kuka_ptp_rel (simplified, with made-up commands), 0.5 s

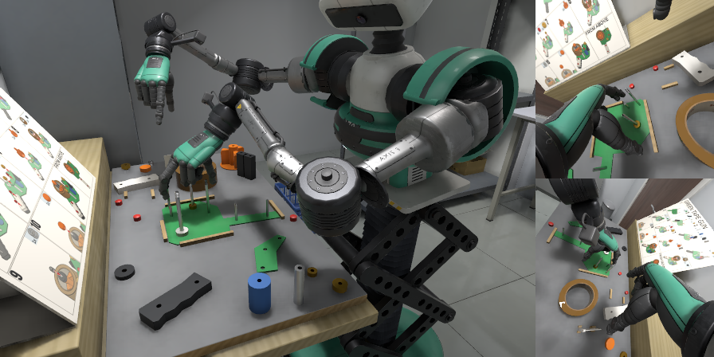R joints 79 58 -43 94 103 -90 -34, 516 -243 211, 0 0 -100, 37 93 0, 72, tips 15 -12 123, 16 106 124, 6 44 75, -10 40 66, -21 39 60. L joints 77 10 -73 102 29 -104 93, 496 -84 81, 7 -12 -99, -97 -25 -4, 96, tips 15 12 123, 24 -105 124, 6 -106 125, -10 -40 66, -22 -39 59. Torso joints 211. Base. Camera 587 643 440, -33 -84 -43, -93 36 -1

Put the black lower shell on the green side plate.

R: PTP_REL {A1 -0.19, A2 -0.03, A3 -0.10, A4 -0.04, A5 -0.08, A6 0.15, A7 -0.09}
L: PTP_REL {A1 14.31, A2 1.27, A3 -2.54, A4 -1.53, A5 14.72, A6 -4.71, A7 8.42}
L: GRIP(63.1)
L: SET_thumb({thumb_x -0.2, thumb_y -19.8, thumb_z 1.4})
L: SET_index({index_x -0.2, index_y 22.6, index_z 1.3})
L: SET_middle({middle_x -0.1, middle_y 20.5, middle_z 0.1})
SET_torso({t1 1.2})
